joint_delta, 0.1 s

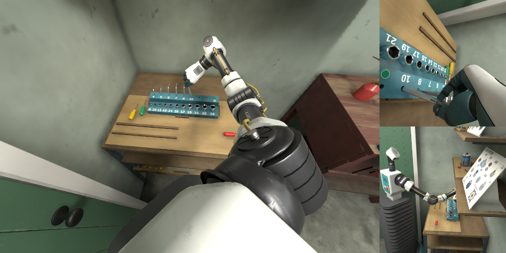R joints 36 48 65 85 -95 -123, 521 -478 149, 58 6 -81, -18 98 -5, 0, tips 16 35 124, 16 56 125, 6 45 63, -10 43 56, -22 41 51. Torso joints 447. Base. Head -43 55. Camera 45 -55 658, 42 -38 -83, -68 -74 0

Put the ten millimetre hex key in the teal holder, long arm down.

R480511511524525485499t500507498i501493497m500500500r500500500l500500500 B500500500 E500499
